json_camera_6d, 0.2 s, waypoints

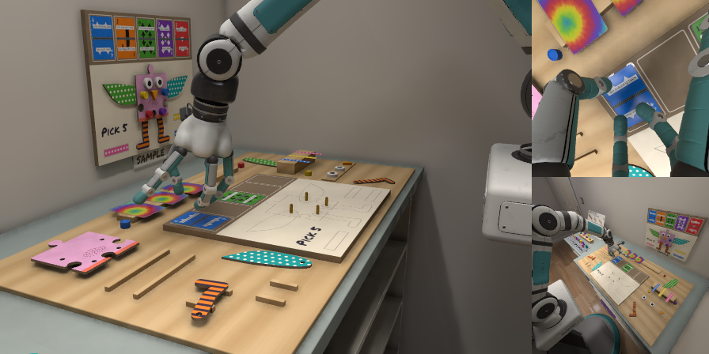R -131 31 888, -23 90 38, 88 36 -31, 41, tips 0 -29 147, 112 -37 130, 16 23 147, -16 23 147, -111 -36 131. Base. Camera 336, 0 -96 -27
{"arm": {"position": [-0.131, 0.031, 0.888], "rotation": [0.415, -0.263, 0.871, 0.881, 0.356, -0.313], "gripper": 0.041, "thumb": [0.000, -0.029, 0.147], "index": [0.112, -0.037, 0.130], "middle": [0.016, 0.023, 0.147], "ring": [-0.016, 0.023, 0.147], "little": [-0.111, -0.036, 0.131]}, "base": [0.000, 0.000, 0.000]}

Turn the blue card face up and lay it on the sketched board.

{"arm": {"position": [-0.172, 0.035, 0.909], "rotation": [0.414, -0.249, 0.876, 0.901, 0.252, -0.354], "gripper": 0.050, "thumb": [0.000, -0.033, 0.147], "index": [0.113, -0.037, 0.129], "middle": [0.019, 0.027, 0.147], "ring": [-0.020, 0.026, 0.147], "little": [-0.113, -0.037, 0.129]}, "base": [0.000, 0.000, 0.000]}
